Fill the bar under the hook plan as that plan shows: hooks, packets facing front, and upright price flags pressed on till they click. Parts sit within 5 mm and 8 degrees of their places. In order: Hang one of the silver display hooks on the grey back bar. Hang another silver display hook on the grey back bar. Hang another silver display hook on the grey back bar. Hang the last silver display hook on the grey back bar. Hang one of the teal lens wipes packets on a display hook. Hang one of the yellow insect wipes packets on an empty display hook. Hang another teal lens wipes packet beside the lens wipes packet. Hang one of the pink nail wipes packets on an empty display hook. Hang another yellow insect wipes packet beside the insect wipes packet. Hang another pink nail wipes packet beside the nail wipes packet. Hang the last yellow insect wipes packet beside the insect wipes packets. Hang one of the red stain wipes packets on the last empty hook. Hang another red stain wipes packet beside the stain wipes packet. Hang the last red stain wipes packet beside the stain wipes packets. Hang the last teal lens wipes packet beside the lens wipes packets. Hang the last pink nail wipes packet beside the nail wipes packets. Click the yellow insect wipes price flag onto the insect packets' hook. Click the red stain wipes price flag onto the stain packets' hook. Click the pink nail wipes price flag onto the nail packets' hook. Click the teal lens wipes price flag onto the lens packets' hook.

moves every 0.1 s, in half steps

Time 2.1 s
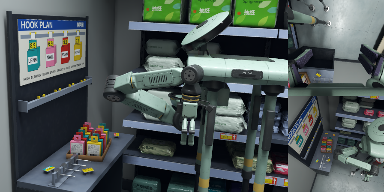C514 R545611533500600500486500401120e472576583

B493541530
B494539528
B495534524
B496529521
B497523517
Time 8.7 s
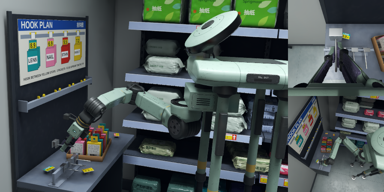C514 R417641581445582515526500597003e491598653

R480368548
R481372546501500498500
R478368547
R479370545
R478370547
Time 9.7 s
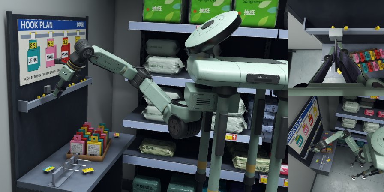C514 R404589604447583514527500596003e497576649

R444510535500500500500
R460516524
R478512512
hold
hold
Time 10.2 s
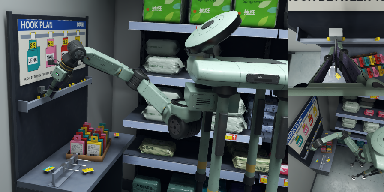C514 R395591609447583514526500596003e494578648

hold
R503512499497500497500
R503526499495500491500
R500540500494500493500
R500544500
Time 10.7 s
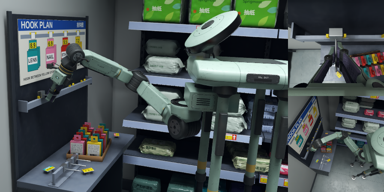C514 R395597609450586512527502596003e493580648

R500544500499500502500
R502538501501498503500
R503520499
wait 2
R503500499
R500500500500500500500
hold
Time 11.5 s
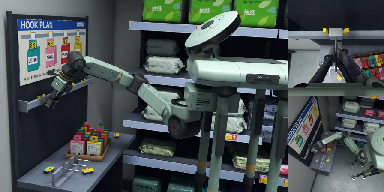C514 R395603609448585512526502597003e495584651

hold
hold
R500498500500500500512
R502500501
hold
R502502501
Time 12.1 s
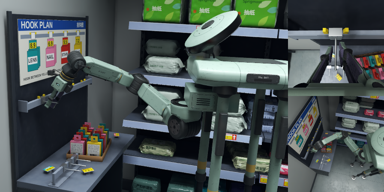C514 R395603609448585512526503597018e495584651

hold
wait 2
R507488499
R517474496
R534464490
R549464486501500498508
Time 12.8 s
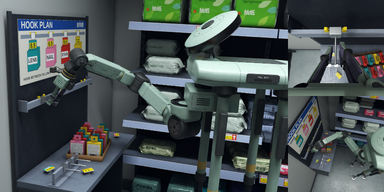C514 R397600609448585512526502597018e497582652

R555482482
R555508482500500500500
R554548475
R550580469502500501500
R548608462502500501500
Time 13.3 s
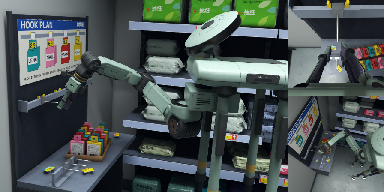C514 R412605603448584513526502597026e503583657

R545624460502500501500
R541626463e499552517
R542628461502500501500e493554512
R540626460
R541626459502500501500
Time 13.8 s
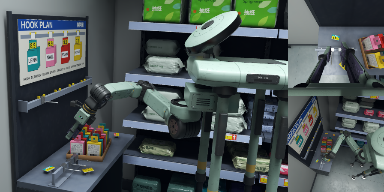C514 R424637593446583515526500596026e503596661

R540624460
R536612465501500503500
R529588473
R521558481
R510530491
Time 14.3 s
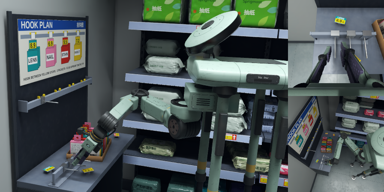C514 R432663585445582515527500596026e498606660

hold
hold
hold
hold
R493508501
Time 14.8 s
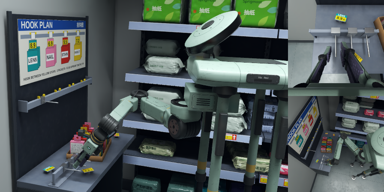C514 R432664584445582515526500596026e498607659

R486520503
R474538506500498500500
R466550508
R471544507
R481530505500500500474
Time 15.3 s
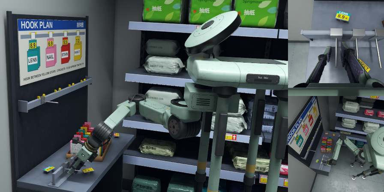C514 R426674586445582515526500597026e496612659

R490514502
hold
R499502502
hold
R500500500
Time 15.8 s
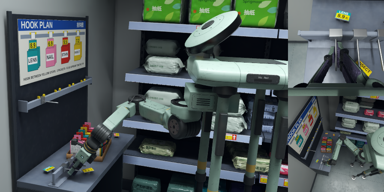C514 R425675586445582515526500597004e496613659

hold
hold
hold
R500482500
R500464500
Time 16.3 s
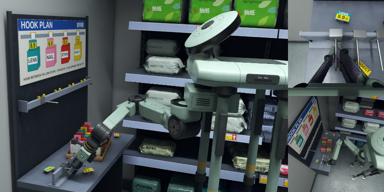C514 R425673586445582515526500597003e496613659

R500440504
R498424514
R495408533
R493400549
R491390563
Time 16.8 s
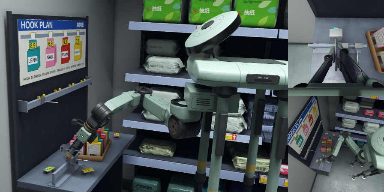C514 R424654592445582515526500597003e502603662

R489388569
R488384571
R490384572501500498500
R490382572
R491384570
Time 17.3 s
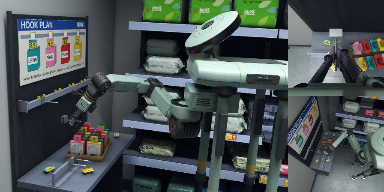C514 R421621612446583514525500597003e515592666

R488380571500502500500
R489384569
R489390569
R485394572500500500500
R476418568
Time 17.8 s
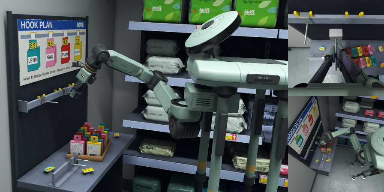C514 R418593630447584514525500597003e520582664

R464444565
R454478565
R447500560
R452514547
R463516532
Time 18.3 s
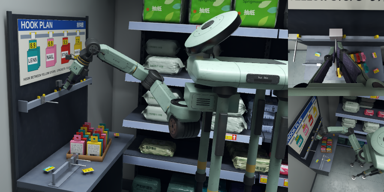C514 R407589643447584514525500597003e514581661

R480512516
hold
hold
hold
R500514500498502499500
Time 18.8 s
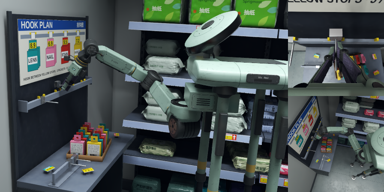C514 R404591645447583514526500597003e513582661

R500530500
R500544500498500499500
R500548500497500501500
R500542500498500504500
R498536499500500504500
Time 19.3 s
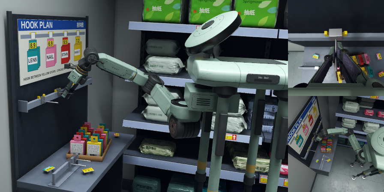C514 R404600645446583513526502596003e515587664

R500520500
hold
hold
hold
R500502500500500500512
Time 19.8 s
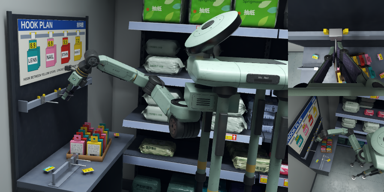C514 R404603645445582514526502596003e516589665

hold
R498502499
hold
R500500500
hold
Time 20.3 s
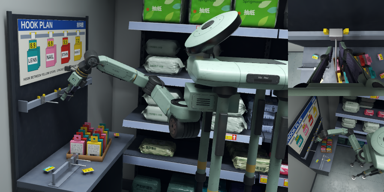C514 R404603645445582514526502596018e516589665

hold
hold
R504494500
R512482496
R529460493
R547440487
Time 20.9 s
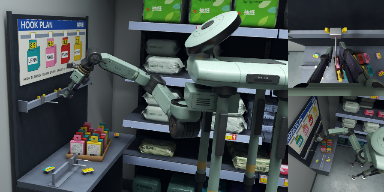C514 R407599645445582514526502596018e518587665

R554434484500500500508
R549452481
R541482478501500498500e520494504
R536510470
R532544459
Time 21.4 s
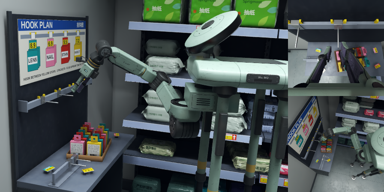C514 R420591638445582514526501596026e524583666

R528576449
R527602440
R524612436500500500500
R522612437
R522616436
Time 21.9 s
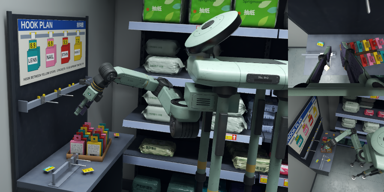C514 R426615624445582515527501596026e527592670

R522614436
R523616434
R522616436501500498500
R522616437e462544497
R522612437e457550495
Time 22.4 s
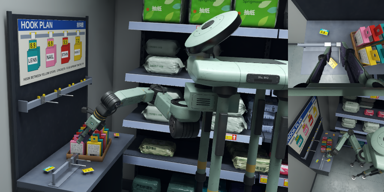C514 R433648607445582515527500596026e521601670

R522606442500498500500e455548488
R517584453
R514562467
R508532482
hold
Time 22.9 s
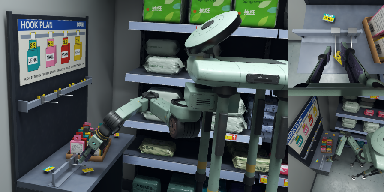C514 R436664597445582515526500597026e513610668

hold
hold
hold
R493510501
R485522505
R474538506
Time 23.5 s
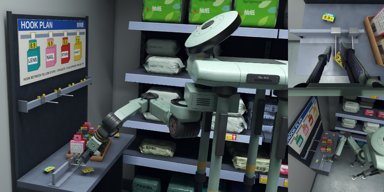C514 R434667598445582515526500597026e512612668

R466548508
R471542507
R480530507500500500474
R490516502
R496506500
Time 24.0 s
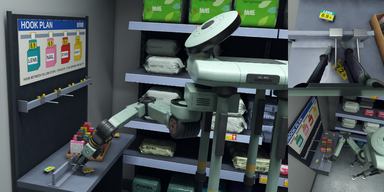C514 R429675599445582515526500597021e510617667

hold
hold
R500500500
hold
hold
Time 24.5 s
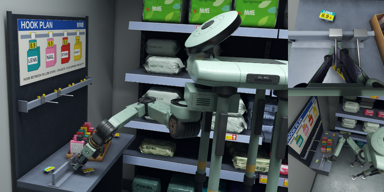C514 R428675599445582515526500597003e510617667

hold
R500484500
R500464500
R500442504
R499430513
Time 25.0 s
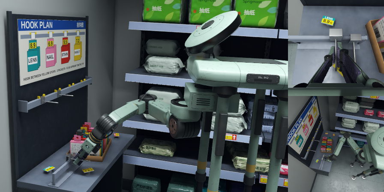C514 R428667600445582515526500597003e510613667

R499422534
R499420556
R498410573
R498400584
R497396590
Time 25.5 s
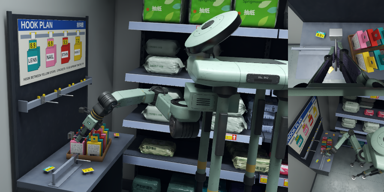C514 R428644616445582515526500597003e523603671

R499396591
R499394591501502498500
R498394588
R496396587
R497394590
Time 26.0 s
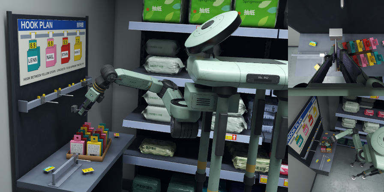C514 R427620637446583515526500596003e535594672

R497394590500500500500
R498396588
R496402589
R492408588
R482430586
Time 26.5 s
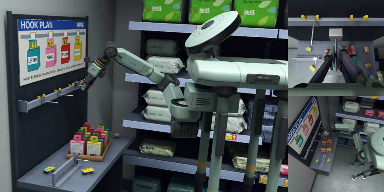C514 R426593660447583514526500597003e536586670

R473456582
R459484583
R452506575
R456516560
R467518538
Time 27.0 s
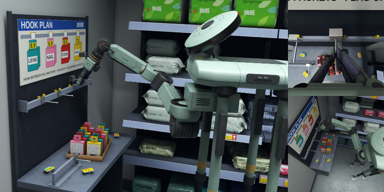C514 R416589680447583514526500597003e527584667

R482512518
hold
R498502499501500498500
hold
R500500500500500500500
